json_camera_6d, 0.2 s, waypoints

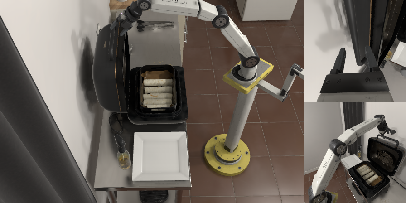R -156 -320 1382, -64 49 59, 77 41 50, 44. Camera 1368, -3 -63 -78
{"arm": {"position": [-0.156, -0.320, 1.382], "rotation": [-0.002, -0.774, 0.633, 0.765, 0.406, 0.499], "gripper": 0.044}}

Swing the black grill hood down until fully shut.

{"arm": {"position": [-0.173, -0.307, 1.398], "rotation": [-0.002, -0.775, 0.633, 0.764, 0.407, 0.501], "gripper": 0.042}}
